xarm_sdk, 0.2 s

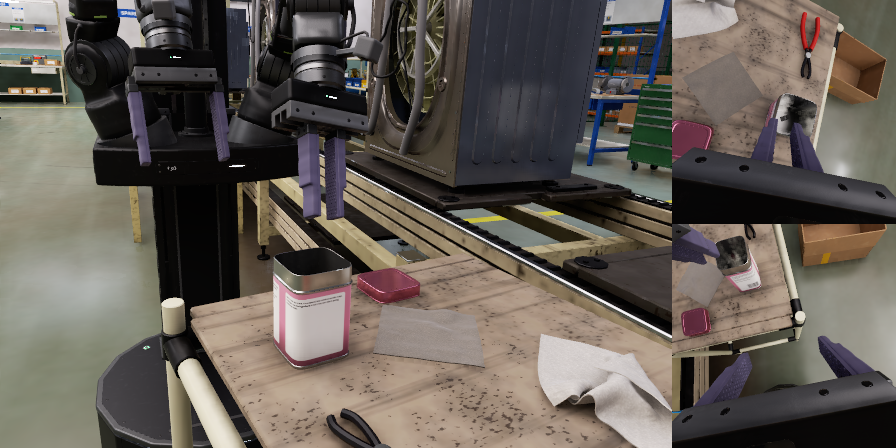R 546 -81 964, 38 6 -92, 15 -99 0, 97. L 742 56 928, 43 -10 -90, 18 -96 19, 21. Camera 1294 -147 1094, -89 35 -30, 36 93 3
right.set_servo_cartesian([546.4, -81.2, 963.6, -180.0, -22.4, 8.4])
right.set_gripper_position(753)
left.set_servo_cartesian([742.1, 56.1, 928.1, 168.0, -23.3, 15.4])
left.set_gripper_position(160)

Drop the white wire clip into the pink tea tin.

right.set_servo_cartesian([546.0, -80.6, 963.9, -180.1, -22.4, 8.4])
left.set_servo_cartesian([727.5, 96.1, 942.5, 167.9, -23.2, 15.4])
left.set_gripper_position(469)
